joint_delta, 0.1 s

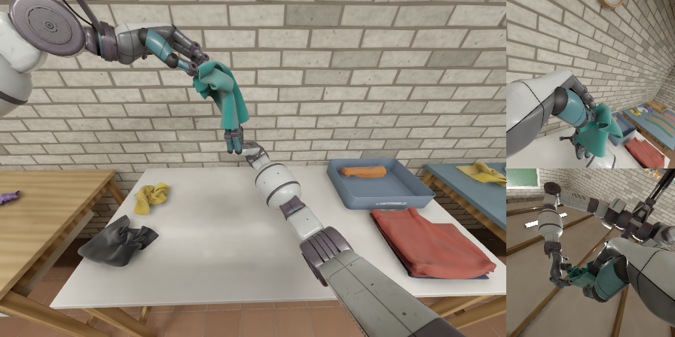R joints 65 1 -31 58 -8 104 -37, 719 68 1274, 4 18 98, -97 23 0, 12, tips 21 35 153, 23 81 154, 9 54 93. L joints 111 66 -72 114 108 -36 46, 665 122 1421, -1 -82 -57, -94 21 -29, 3, tips 20 -51 151, 30 -73 155, 6 -75 155. Torso joints 516. Base. Head 0 38. Camera 176 0 1501, 79 0 -62, 0 -100 0

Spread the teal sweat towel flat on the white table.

R501499500502500496501501t500500500i500500500m500500500 L500500500500500501500497t504475489i499522491m500512495 B500500500
